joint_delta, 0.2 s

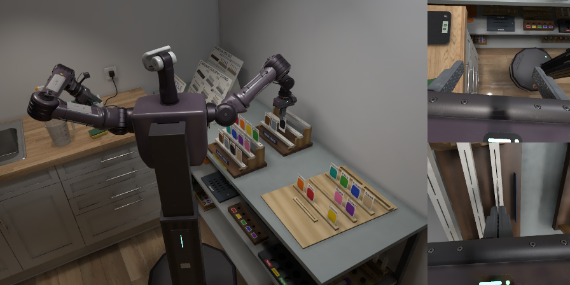R joints -31 129 -5 83 -51 41 80, 440 -551 167, -3 5 -100, -43 90 6, 0. L joints 43 131 -35 117 -54 66 50, 334 380 359, 22 -60 -77, -94 -35 0, 110. Torso joints 777. Base. Camera -1214 -172 1162, 82 0 -57, -3 -100 -5

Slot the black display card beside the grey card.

R457496526485519491514500 L502501499501500501500500 B500500500
